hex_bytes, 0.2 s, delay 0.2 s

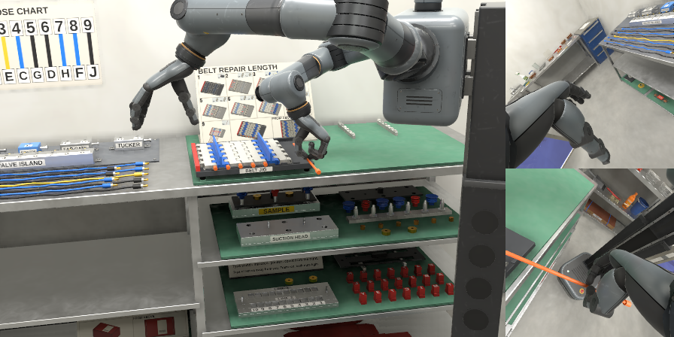R 136 501 1599, -25 97 3, 97 25 0, 0, tips 17 36 108, 24 52 109, 6 44 70, -13 41 63. L -195 296 1262, 0 100 0, 100 0 4, 96, tips 17 13 122, 29 -106 123, 6 -107 125, -18 -107 121. Base. Camera 598, -1 31 95, 100 3 0

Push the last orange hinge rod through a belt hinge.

7CF7829377FE810803FFF800800800800800800800800800800800800800800800800800800000800800800800800800800800800800800800800800800
